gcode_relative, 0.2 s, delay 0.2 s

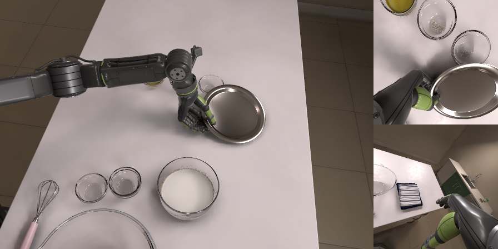R 360 8 397, 0 0 -100, 100 0 0, 96, tips 15 -12 123, 21 106 124, 4 106 125, -13 107 122, -28 104 102. L 312 824 24, 72 41 -56, 48 29 83, 0, tips 13 -41 123, 21 -53 126, 3 -53 125, -12 -49 121, -27 -49 109. Camera 726 372 839, -44 39 -81, 60 80 5

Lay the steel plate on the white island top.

T1 G91 G1 X0.2 Y-0.4 Z0.0
T2 G91 G1 X-4.6 Y-2.6 Z6.7 A0.0 B0.0 C0.0 S46.8
T2 M100 (thumb) 1.0 27.4 1.1
T2 M100 (index) 0.1 -25.1 -1.0
T2 M100 (middle) 0.2 -21.2 -0.1
T2 M100 (ring) 0.2 -26.3 0.8
T2 M100 (little) -0.9 -24.0 0.9
